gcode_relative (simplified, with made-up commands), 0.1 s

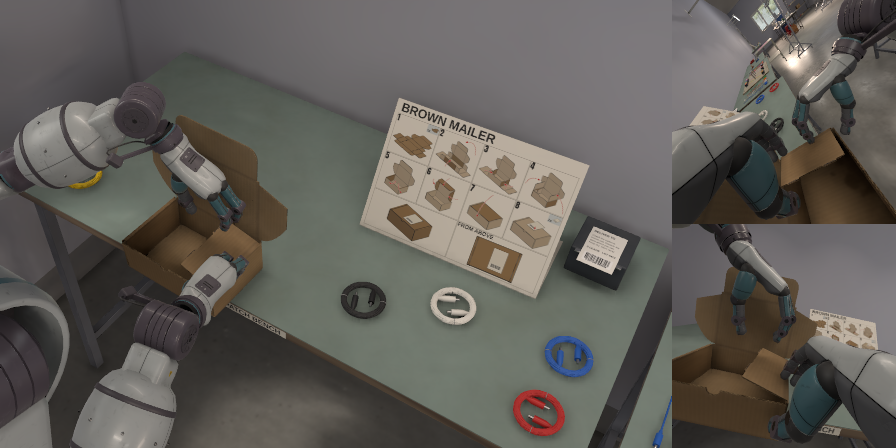R 553 -102 883, 41 33 -85, 91 -18 37, 63, tips 21 17 153, 30 100 155, 6 99 155. L 647 -25 963, 14 0 -99, -9 100 -1, 62, tips 22 -17 153, 30 -100 155, 6 -99 154. Base. Camera -149 -772 2053, 60 34 -72, 53 -85 3

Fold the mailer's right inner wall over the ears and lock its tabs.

T1 G91 G1 X0.0 Y0.0 Z0.0 A0.0 B0.0 C0.0 S47.4
T2 G91 G1 X2.4 Y-22.9 Z0.5 A0.0 B0.0 C0.0 S62.2
